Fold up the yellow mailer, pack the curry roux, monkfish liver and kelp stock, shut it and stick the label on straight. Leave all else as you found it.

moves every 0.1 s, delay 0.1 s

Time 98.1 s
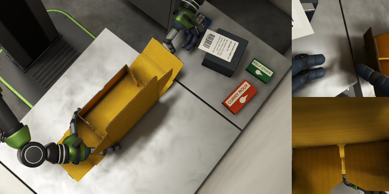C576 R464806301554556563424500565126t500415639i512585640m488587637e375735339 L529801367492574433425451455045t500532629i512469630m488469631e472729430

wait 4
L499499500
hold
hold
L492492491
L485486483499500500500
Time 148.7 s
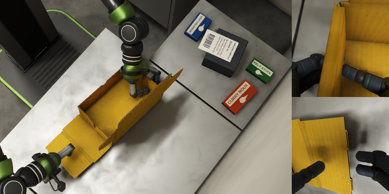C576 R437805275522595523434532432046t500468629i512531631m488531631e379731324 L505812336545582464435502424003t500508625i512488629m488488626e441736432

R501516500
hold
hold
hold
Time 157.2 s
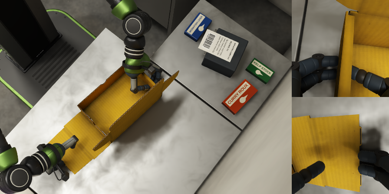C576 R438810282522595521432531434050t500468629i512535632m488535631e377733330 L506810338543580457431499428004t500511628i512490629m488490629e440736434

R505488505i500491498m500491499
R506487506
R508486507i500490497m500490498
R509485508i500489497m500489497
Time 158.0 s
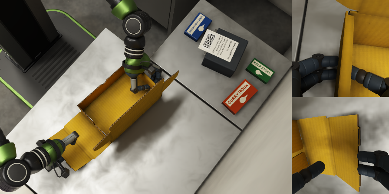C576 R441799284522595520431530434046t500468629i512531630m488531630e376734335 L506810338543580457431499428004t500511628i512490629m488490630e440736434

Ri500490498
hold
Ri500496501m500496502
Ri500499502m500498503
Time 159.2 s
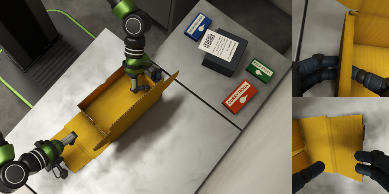C576 R439801282523595522432531434045t500468629i512530632m488530633e376733333 L506810338543580457431499428004t500511628i512490629m488490629e440736434

R495529494
R499526499499500500500
R506517505498500499500
R513507512497500498500
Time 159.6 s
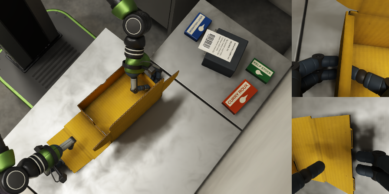C576 R437809281523595522432531434046t500468629i512531631m488531631e377733330 L506810338543580457431499428004t500511628i512490629m488490629e440736434

R517499516497500497500
R518492517496500497500
R517486516495500496500
R516480515494500494500
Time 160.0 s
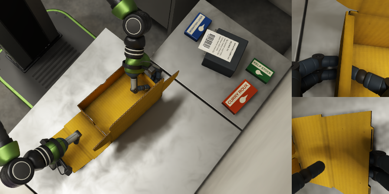C576 R443807287526595517433531432046t500468629i512531631m488531630e375734336 L506810338543580457431499428004t500511628i512490629m488490629e440736434

R515475515493500493500
R515471515492500492500
R517468517492500492500i500499499
R519468519492500492500
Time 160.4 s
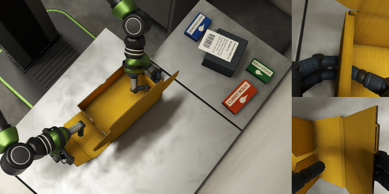C576 R448798291534593509436530430047t500468629i512533631m488531630e371736344 L506810338543580457431499428004t500511628i512490629m488490629e440736434

R521470521491500492500i500498499
R523473523491500491500i500497499
R526476524491500491500
R524481522493500492500
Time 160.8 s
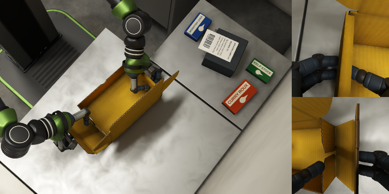C576 R454790297542591501438529427047t500468629i512532630m488531630e367736350 L506810338543580457431499428004t500511628i512490629m488490629e440736434

R517489515495500495500
R509495508i500498500
Ri500500501
hold
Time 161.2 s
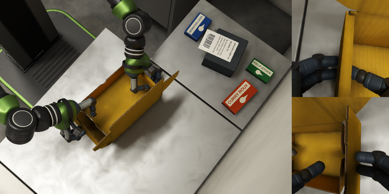C576 R459786302547588496440528425046t500468629i512530630m488532630e364736355 L506810338543580457431499428004t500511628i512490629m488490629e440736434

hold
R490501489500500499500
R478501478499500499500m500498501
R469500469498500498500
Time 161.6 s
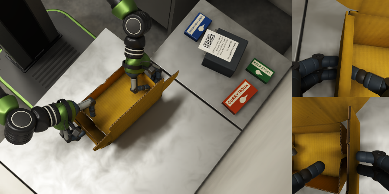C576 R456786300548588496440529425046t500468629i512531631m488531631e364736355 L506810338543580457431499428004t500511628i512490629m488490629e440736434

R466500465498500498500i500500499m500499500
R464500459500499496500m500500499
R463502454502497494500
R463507451503496492500m500501500
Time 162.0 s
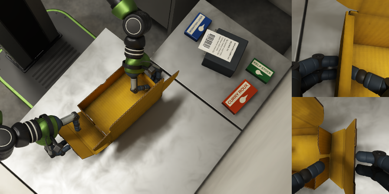C576 R444785287552585496443531424046t500468629i512531630m488530630e366736352 L506810338543580457431499428004t500511628i512490629m488490629e440736434

R466513452504495491500
R473523460505494490500
R481532471506494490500
R493537485506494490500
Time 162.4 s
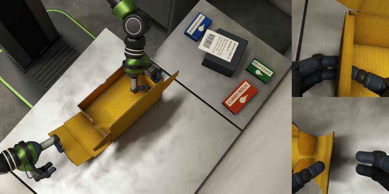C576 R435792273562579504452542423046t500468629i512531630m488531631e370735337 L506810338543580457431499428004t500511628i512490629m488490629e440736434

R502537495505495491500
R505527500
hold
hold
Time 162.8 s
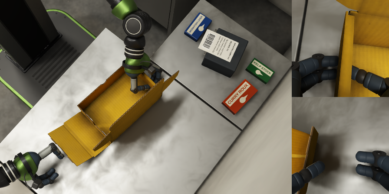C576 R435801272568573511459549423046t500468629i512531630m488531631e371733328 L506810338543580457431499428004t500511628i512490629m488490629e440736434

hold
hold
R510495508500499500500
R518489515
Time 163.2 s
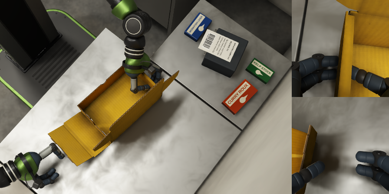C576 R436801272568573511459549423046t500468629i512531630m488531631e372732328 L506810338543580457431499428004t500511628i512490629m488490629e440736434

R525483521499499499500
R528481523498500498500t500500501
R530482524
R531484524498500498500
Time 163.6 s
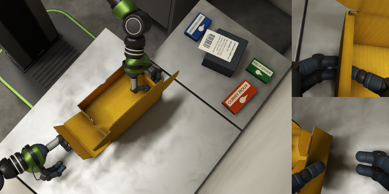C576 R444795279569572510460549422045t500468629i512531630m488531631e371734336 L506810338543580457431499428004t500511628i512490629m488490629e440736434

R532488524498500498500t500499501
R532492525498500498500
R532497525
R532502525498500498500
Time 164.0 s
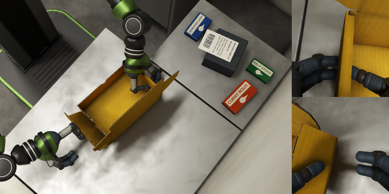C576 R454792287570571509461548421046t500468630i512531630m488531631e371735342 L506810338543580457431499428004t500511628i512490629m488490629e440736434

R530503521497500497500
R527504518497500497500
R523504515497500497500t500500499
R521505514496501498500
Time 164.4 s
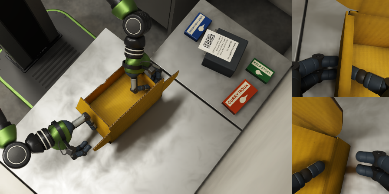C576 R462793294572569507463547420045t500468630i512531630m488531631e371736344 L506810338543580457431499428004t500511628i512490629m488490629e440736434

R517509513495503501500t500499500
R515513513493506505500
R512517512491509509500t500495502
R508519510489512512500t500495503
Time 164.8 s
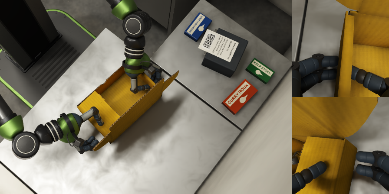C576 R467795297571570500459542419044t500470628i512531630m488531631e370736347 L506810338543580457431499428004t500511628i512490629m488490629e440736434

R504518507487513514500
R501518505486514515500t500499501i500496500m500496500
R499516503486514514500i500488501m500488500
R499515502487513512500t500501500i500498501m500498500
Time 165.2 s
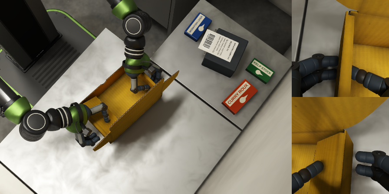C576 R467801300556580477440520422044t500466630i512527631m488527631e365736354 L506810338543580457431499428004t500511628i512490629m488490629e440736434

R499513501488511510500t500505499i500501499m500501499
R499512501489510508500m500504499
R499512500489509508500t500507498i500499499m500499499
R499512500490509507500
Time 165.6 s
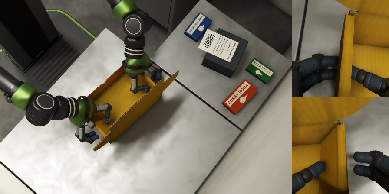C576 R467805300545581462431505428041t500470629i512528630m488527630e362736356 L506810338543580457431499428004t500511628i512490629m488490629e440736434

R500509500493506505500
R500506500496503503500t500502500i500498500m500498500
Rt500502500i500498500m500498500
Rt500503500i500498500m500497500
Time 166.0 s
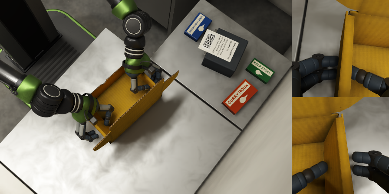C576 R466807300538580453426496432034t500473628i512525630m488524630e361736356 L506810338543580457431499428004t500511628i512490629m488490629e440736434

Rt500504500i500498500m500497500
Rt500504499i500497499m500497499
Rt500505499i500496499m500496499
R499501498501499499500t500505498i500496499m500496499
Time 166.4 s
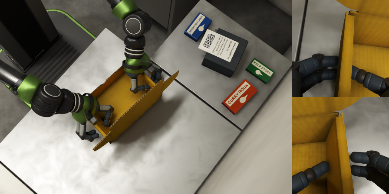C576 R466807300538580453426495432029t500476628i512522629m488522629e361736356 L506810338543580457431499428004t500511628i512490629m488490629e440736434

R498500497502498498500t500506498i500496499m500496499
R498500497t500506498i500496499m500496499
Rt500507498
Rt500508497i500497500m500497500
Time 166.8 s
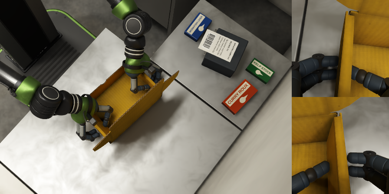C576 R466807299540580455427498431023t500477628i512517628m488517628e361736356 L506810338543580457431499428004t500511628i512490629m488490629e440736434

Rt500509497i500497500m500497500
Rt500510496i500497500m500497500
Rt500511495i500497499m500497499
Rt500512495i500496499m500496499
hold
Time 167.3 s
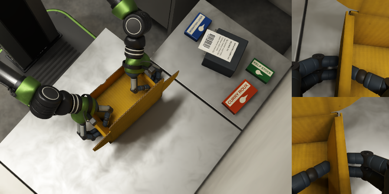C576 R466807300540580455427498431019t500478628i512515628m488514628e361736356 L506810338543580457431499428004t500511628i512490629m488490629e440736434

Rt500512494m500496498
Rt500513494i500496498
Rm500495498
Rt500514493i500495498
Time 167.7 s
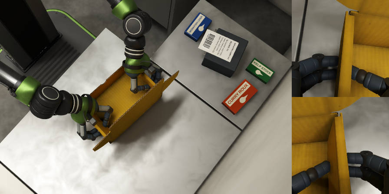C576 R466807300540580455427498431019t500478628i512514628m488514628e361736356 L506810338543580457431499428004t500511628i512490629m488490629e440736434

hold
Ri500495497m500494497
Rt500515492i500494497
R498501497500499499500t500514492i500495497
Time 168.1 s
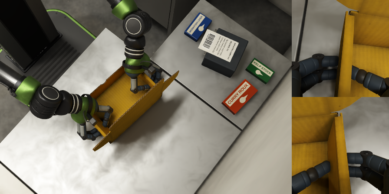C576 R466807300540580455427498431018t500479628i512514628m488514628e361736356 L506810338543580457431499428004t500511628i512490629m488490629e440736434

R498502497501499498500t500513494i500496498m500495498
R498502497501499498500t500512494m500496498
R498502497i500497499
R498502497500499499500t500511495m500497499
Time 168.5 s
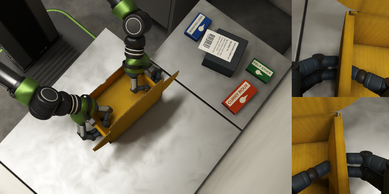C576 R466807299542579456428500431018t500479628i512514628m488514628e361736356 L506810338543580457431499428004t500511628i512491629m488490629e440736434

Ri500498499
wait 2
Rt500511495m500498499
R498505497
R498508497
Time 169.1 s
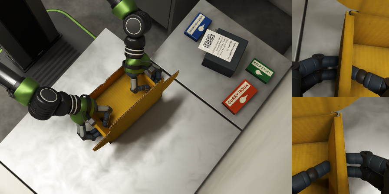C576 R466807299543579456428500430018t500478629i512514628m488514628e361736356 L506810338543580457431499428004t500511628i512491629m488490629e440736434

R498510497
R498513497
R497515497
R497517497t500510496
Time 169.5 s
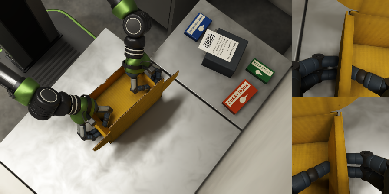C576 R466808299543579456428500430018t500479627i512514628m488514628e362736356 L506810338543580457431499428004t500511628i512491629m488490629e440736434

R497519497 L499514501
R496519497
R496519497
R496520497
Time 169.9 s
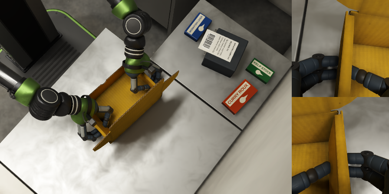C576 R466809299544578456428501430018t500480626i512515628m488515628e362736355 L506810338543580457431499428004t500511628i512491629m488490629e440736434

hold
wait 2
R495516497t500504500i500498500m500498500
R495512497t500501500i500499500m500499500
R496509499501498501500t500499500i500501500m500501500
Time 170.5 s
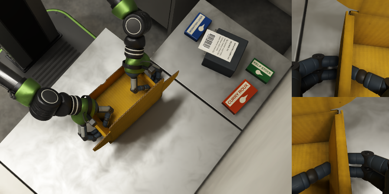C576 R467809299544579456428501430019t500479625i512515628m488515628e363736355 L506810338543580457431499428004t500511628i512491629m488490629e440736434

R498506500502497499500
R500502501503496497500t500501500
R501499502502495495500i500501500m500501500
R501499501
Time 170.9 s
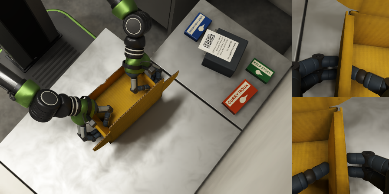C576 R466809300545580459430503429023t500477625i512517628m488516628e362736355 L506810338543580457431499428004t500511628i512490629m488490629e440736434

R501500501501497497500
Rt500502500
hold
hold
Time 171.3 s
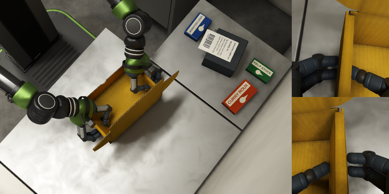C576 R466809300548579461432506427023t500477625i512517628m488517628e362736356 L506810338543580457431499428004t500511628i512490629m488490629e440736434

R501501500502500502500t500502499
R500500500503501505500
R500500501505501508500
R500500501505502510500t500502498i500499499m500499499
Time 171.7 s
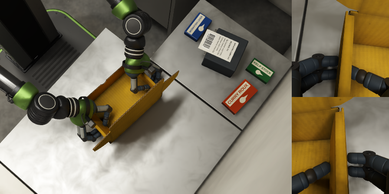C576 R466809300545581463431505427023t500478626i512518628m488518628e363736355 L506810338543580457431499428004t500511628i512490629m488490629e440736434

R501502501503504513500
R501503500501506516500
R501504500498507516500t500502499m500498499
R501505500496507514500i500498500
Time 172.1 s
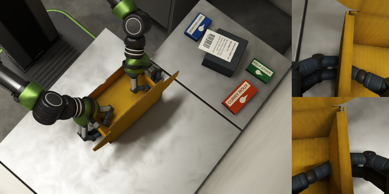C576 R466810300531588464428497431022t500479624i512518628m488518628e367736353 L506810338543580457431499428004t500511628i512490629m488490629e440736434

R501504500496505509500
R500504500497503505500t500501501
Rt500500502
Ri500497499m500497499
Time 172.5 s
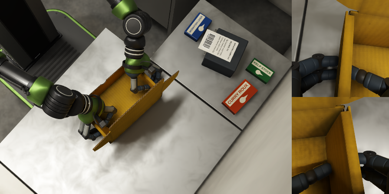C576 R466810300520589458425487435022t500480623i512518628m488518628e368736352 L506810338543580457431499428004t500511628i512490629m488490629e440736434

Ri500496499
Rt500500502
Rt500500503i500498501m500498500
R500504499t500505500i500495499m500494498
R499504498500499500500t500511496i500491497m500490496
R498504497501499499500
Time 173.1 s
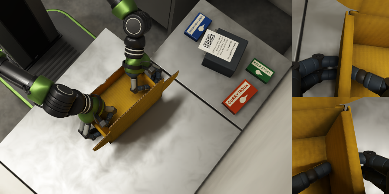C576 R466810300520589458425487435021t500480625i512518629m488517629e368736352 L506810338543580457431499428004t500511628i512490629m488490629e440736434

R498503497502498498500t500511495i500490496m500490496
R498503497503498497500t500511495i500490496m500490496
R498503497504497496500i500491497
R498503498504497496500t500511496m500491497
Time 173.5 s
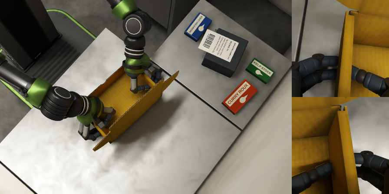C576 R465810300523589461426490434015t500482625i512514628m488514628e368736352 L506810338543580457431499428004t500511628i512490629m488490629e440736434

R499502498504497496500
R499502499504497496500t500510496i500493499
R499502499504498496500t500510495i500492499m500492498
R500502499t500510495
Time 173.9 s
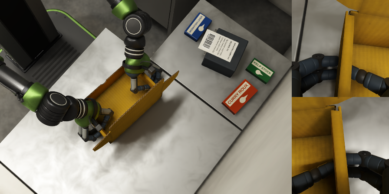C576 R465810299528590466428496431009t500485625i512511627m488511627e368736352 L506810338543580457431499428004t500511628i512490629m488490629e440736434

R500502500501499499500t500510494i500493498m500492498
R501501500t500509495i500493498m500492498
hold
Rt500510495i500493498
Rt500510494i500492497m500492497
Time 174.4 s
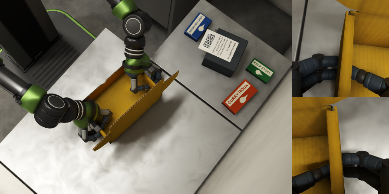C576 R465810299529590467428498430004t500488625i512509628m488509628e367736352 L506810338543580457431499428004t500511628i512490629m488490629e440736434

Rt500511494
R502503500500500499500
R502505500496500496500t500509495i500493498m500493498
R502508500492500493500t500508495i500494498m500494498
R502511499490500492500t500507496i500494499m500494499
R502513499490501492500i500495499
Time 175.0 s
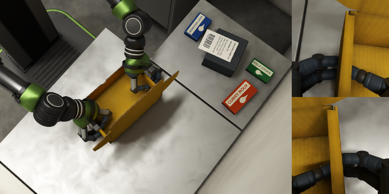C576 R465810299534586462428498431004t500488625i512510628m488509628e365736354 L506810338543580457431499428004t500511628i512490629m488490629e440736434

R502515499t500506497m500495499
R501516499t500504499i500494498m500494498
R501517499
R501518499
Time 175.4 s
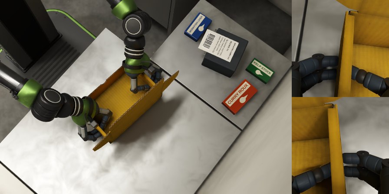C576 R465811299537583457427497432004t500488625i512510629m488510629e364736354 L506810338543580457431499428004t500511628i512490629m488490630e440736433

hold
R501518499497499498500
hold
R501518499t500504499i500495498 L499515501
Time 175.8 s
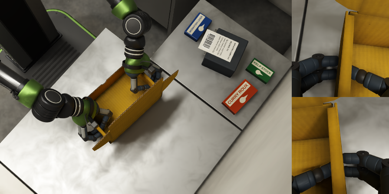C576 R465811299536583458427497432004t500488625i512510629m488510629e365736354 L506810338543580457431499428004t500511628i512490629m488490630e440736433

R501518499
hold
hold
R501513499498500498500t500502499i500497499m500497499 L500511501499500499500t500493496i500505498m500506498
R501509498t500501500i500499500m500499500 L500508501t500499500i500501500m500501500
